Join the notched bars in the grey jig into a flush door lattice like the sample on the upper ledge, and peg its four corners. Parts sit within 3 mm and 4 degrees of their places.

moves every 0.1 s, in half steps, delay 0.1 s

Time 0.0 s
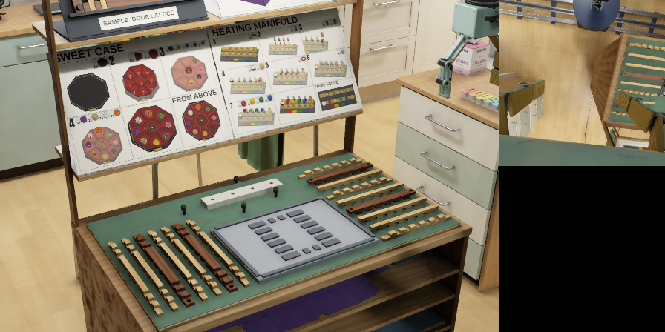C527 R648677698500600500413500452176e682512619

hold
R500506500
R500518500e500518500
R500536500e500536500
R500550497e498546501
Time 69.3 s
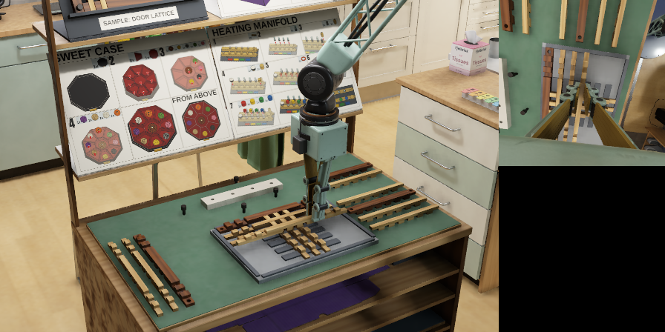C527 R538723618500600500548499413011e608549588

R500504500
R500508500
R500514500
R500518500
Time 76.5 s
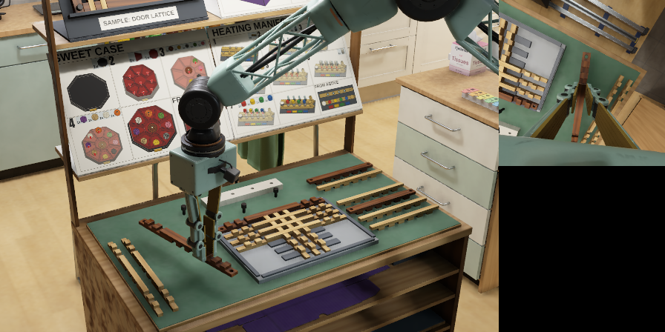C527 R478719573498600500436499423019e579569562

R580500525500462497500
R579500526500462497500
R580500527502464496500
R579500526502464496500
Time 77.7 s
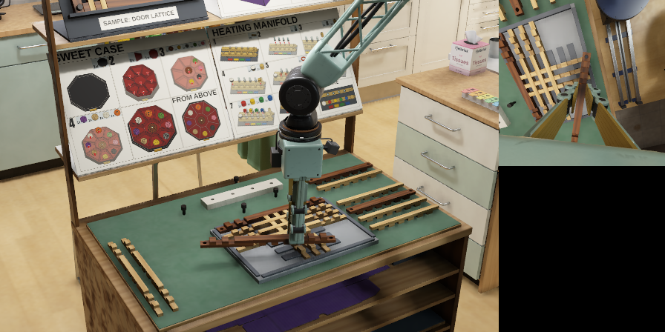C527 R528719590499600500515500401019e606545571

R579500526500464497500
R577500524502464496500
R570504522502466496500
R550512516500478497500
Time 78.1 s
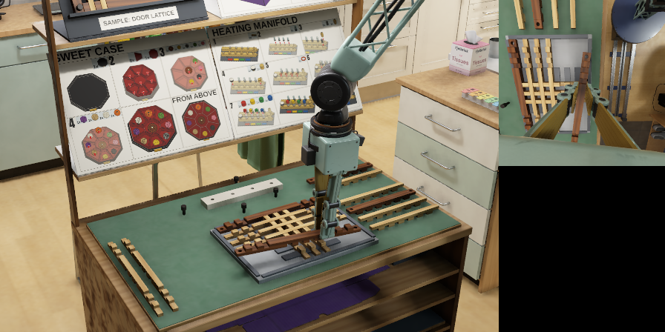C527 R545719595499600500541500409019e614540575

R528522508500488497500
R508520504
R503510500
R500502500
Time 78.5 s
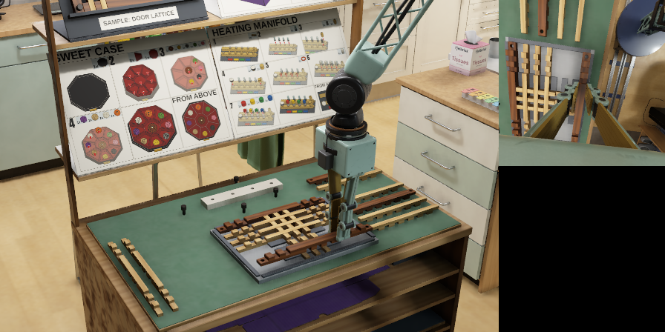C527 R550723597500600500549500413019e613541576

hold
hold
R500500500
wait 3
R500504500
R500510500
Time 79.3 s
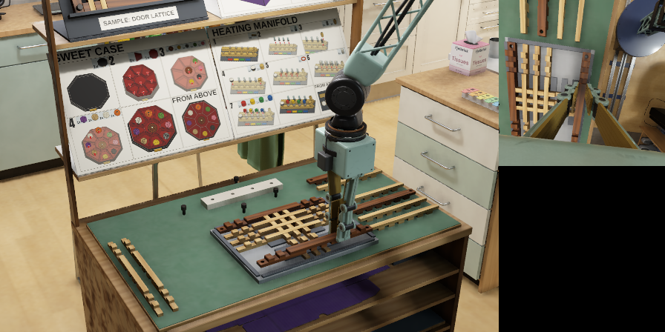C527 R550723597500600500549500413019e613541576

R500516500
R500518500
R500518500
R500516500
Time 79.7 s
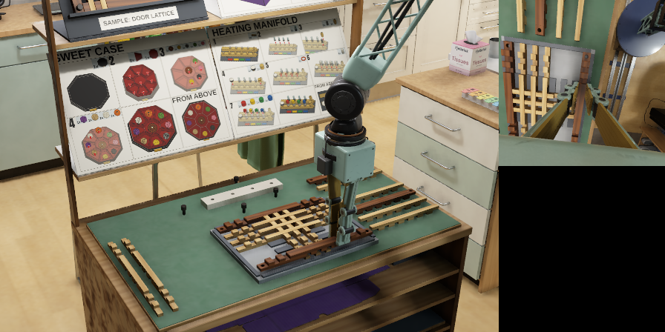C527 R550727597500600500549500413019e611543577

R500512500
hold
hold
hold
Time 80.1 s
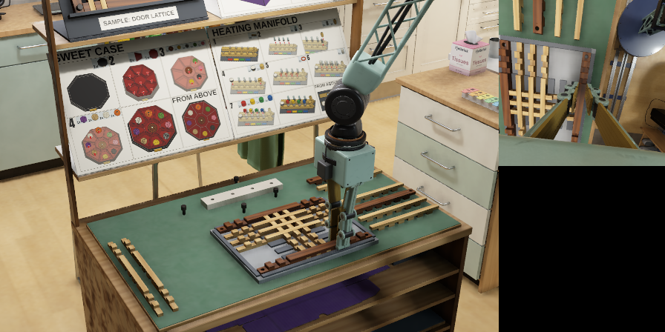C527 R550728597500600500549500413019e610544577

R499504498500500500510
R500504500500500500507
hold
hold
hold
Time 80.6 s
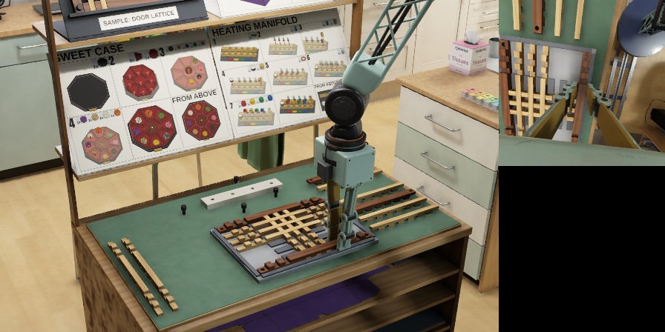C527 R550729597500600500549500413026e610544577

hold
R489466496500506500500
R475436492500512500500
R452442483500522500500
R428478476499530498500
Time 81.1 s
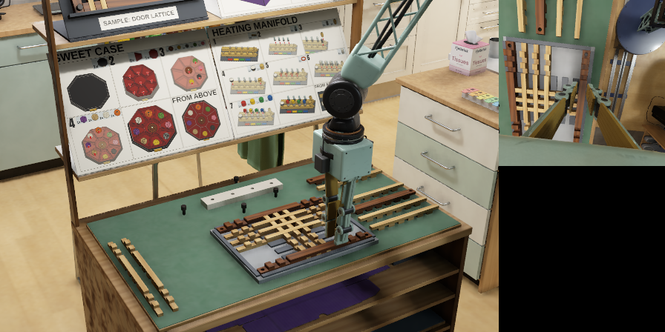C527 R547720596499600500543501410026e613540574

R415502472499536498500
R413502470500538500492
R413500470501538502500
R413500470500536503500
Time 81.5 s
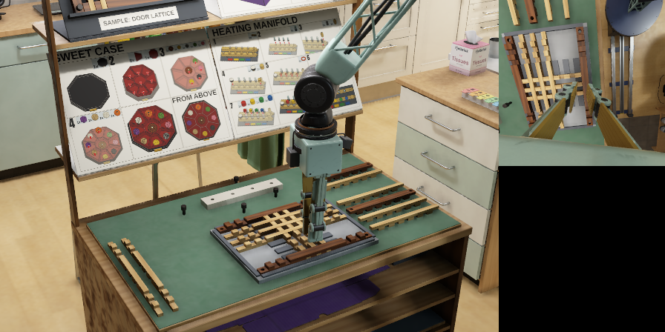C527 R529719590501600500518500402026e603547570

R416500471500536503500
R415500472500538503500
R415500472500538503500
R415500472498536504500
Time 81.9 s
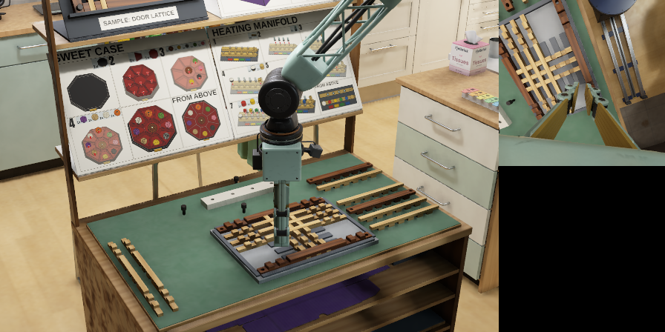C527 R511719584502600501490501400018e594555566

R416500471499536506500
R415500472501536504500
R415500472500536503500
R415502472498536504500
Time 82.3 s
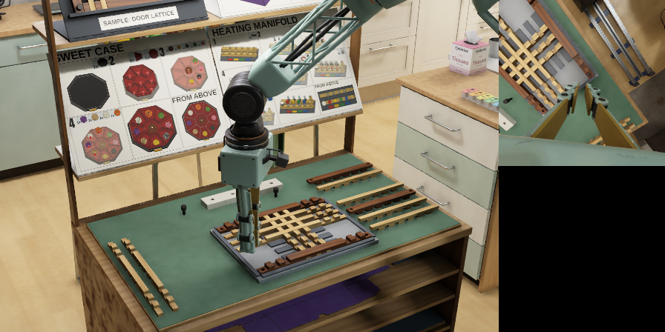C527 R493718577502600501464501407018e584564563

R415502472499538506500
R415500472501538504500
R416502471500536503500
R415502472500536503500
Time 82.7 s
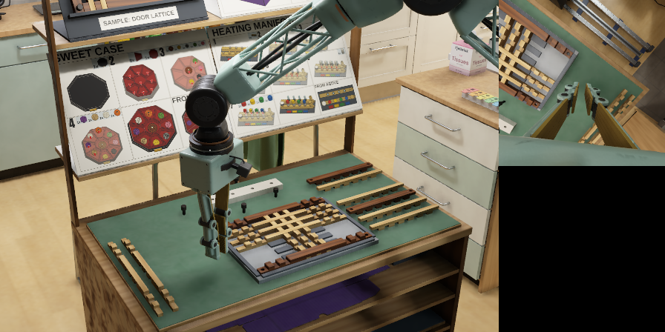C527 R475718571502600500439501420018e574576560

R415500472499536506500
R415502472499536506500
R417506472501536504500
R423514476500534503500
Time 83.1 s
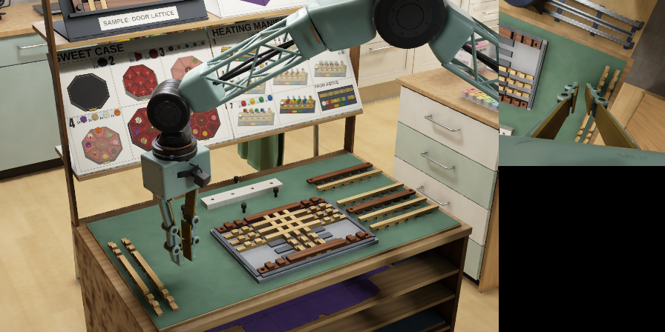C527 R458718565502600500420501440018e564591556

R448524484501522504500
R474530493499510506500
R492524496
hold
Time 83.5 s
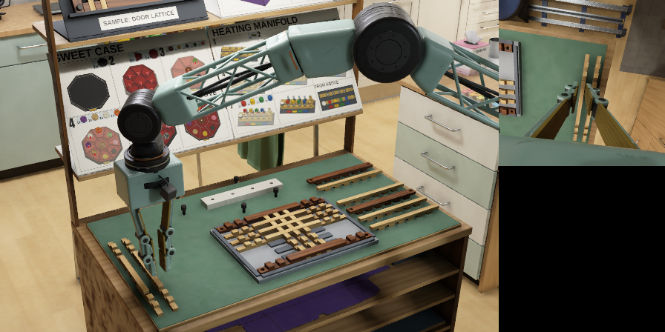C527 R448723562501600500412501452018e559600555

R500500500500500503500
R500500500
hold
hold
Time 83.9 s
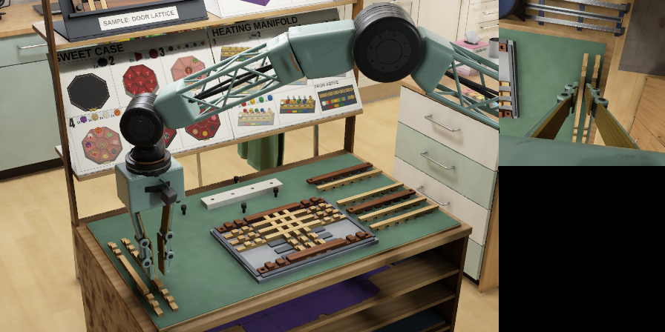C527 R448724562500600500412500452018e559599555

hold
R500520500
R500538500
R500542500
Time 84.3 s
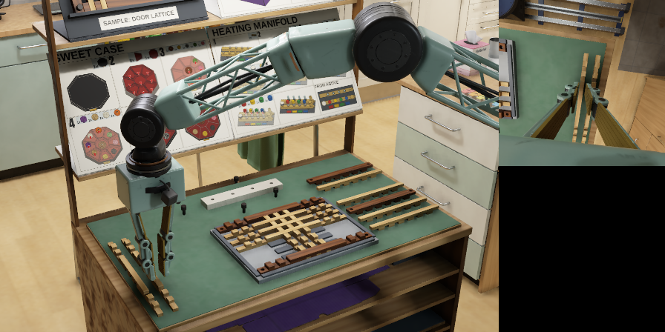C527 R448726562500600500412500452018e558601555

R500526500
hold
R500504500
hold
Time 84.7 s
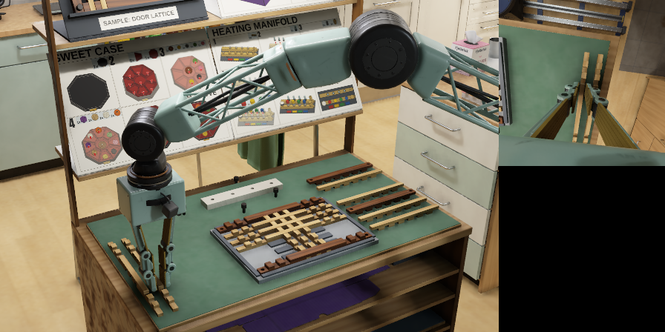C527 R448731562500600500412500452018e558602555

R500500500500500500482
hold
hold
hold
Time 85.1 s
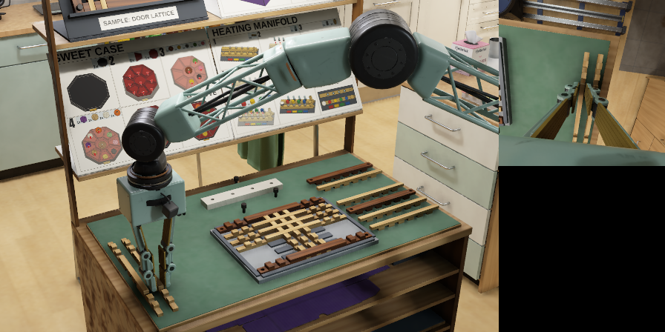C527 R448731562500600500412500452012e558602555

hold
hold
hold
hold
R501460502
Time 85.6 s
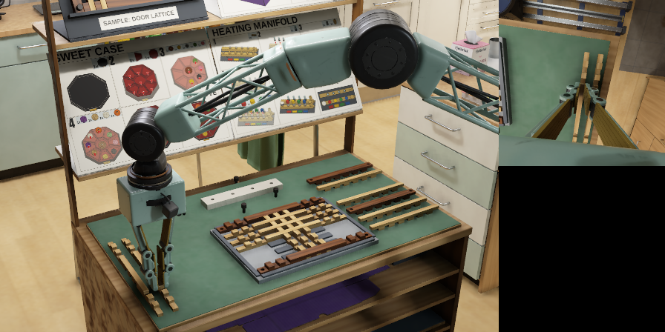C527 R448731562500600500412500452011e558602555

R509424505500496500500
R537424516500482500500
R562464532500470500500
R576492541499464498500
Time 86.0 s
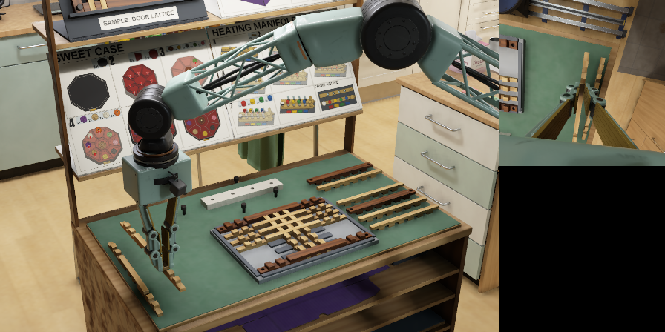C527 R455720565499600500419499441011e565589557

R580494543500462497500
R580498543499462496500
R580500540502462496500
R580498543502464496500
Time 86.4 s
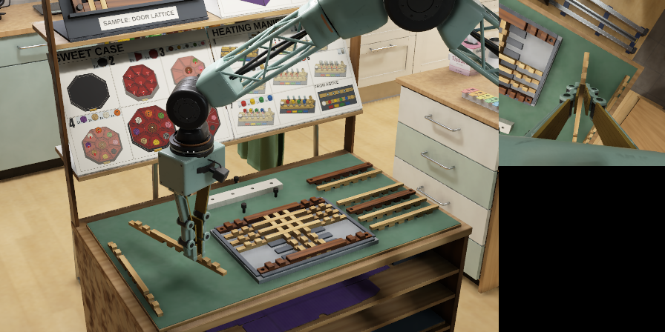C527 R472719575498600500439498421011e575575562

R580498540502464496500
R578498542501462494500
R578500542501462494500
R578502542500462497500
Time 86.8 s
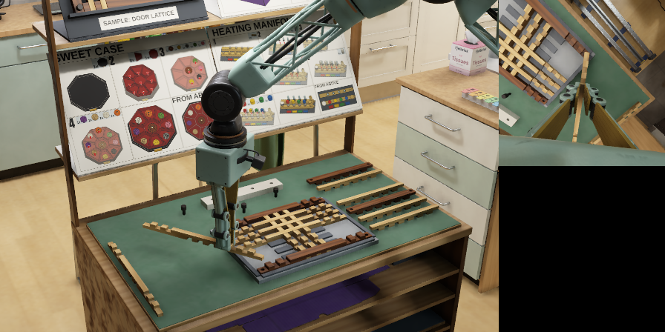C527 R489719583499600500463499407011e584565567

R580500543500464497500
R578498542500464497500
R580500540502462496500
R580500540502462496500
